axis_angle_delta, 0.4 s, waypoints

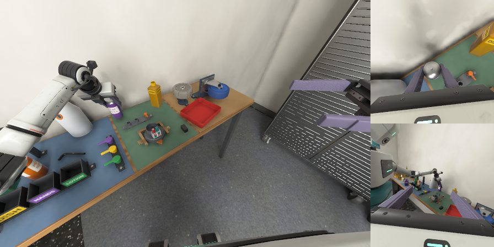R 353 -320 317, 30 95 -7, 95 -30 0, 128. L 711 302 94, 52 5 -85, 9 -100 0, 51. Camera 151 -9 481, 70 -8 -71, -12 -99 0

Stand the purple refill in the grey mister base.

right position: 0.0 0.0 0.0; rotation: -0.01 -0.04 -1.00 0.5
left position: -4.0 -5.8 3.8; rotation: -0.01 -0.02 -1.00 10.3; gripper: 4.0
